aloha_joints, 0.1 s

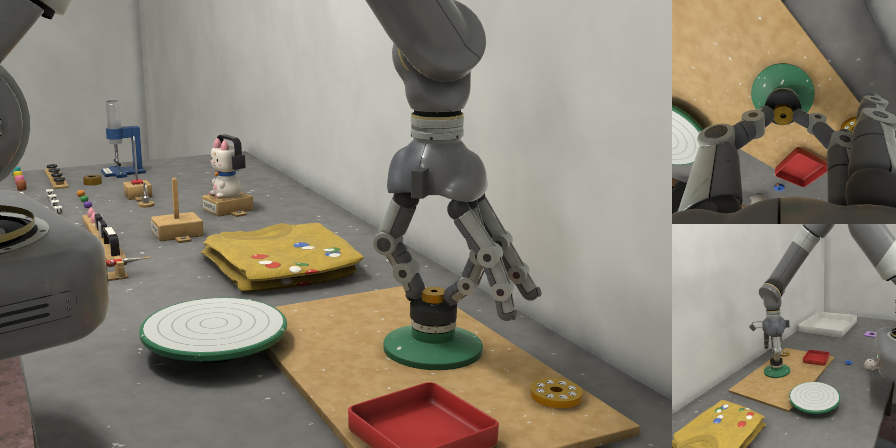R joints 7 30 -1 111 -12 45 44, 564 -65 95, 0 -1 -100, 46 -89 1, 24, tips 0 -26 176, 30 106 171, 0 22 177, -30 94 176. Torso joints 754. Camera -114 -771 453, 58 77 -28, 80 -60 -1
[0.114, 0.531, -0.009, 1.934, -0.212, 0.780, 0.772, 0.16, 0.000, -0.026, 0.176, 0.030, 0.106, 0.171, 0.000, 0.022, 0.177, -0.030, 0.094, 0.176, 0.754]

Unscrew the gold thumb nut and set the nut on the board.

[0.215, 0.537, 0.109, 1.927, -0.300, 0.791, 0.348, 0.06, 0.000, -0.016, 0.173, 0.030, 0.109, 0.170, 0.000, 0.009, 0.173, -0.030, 0.094, 0.176, 0.754]
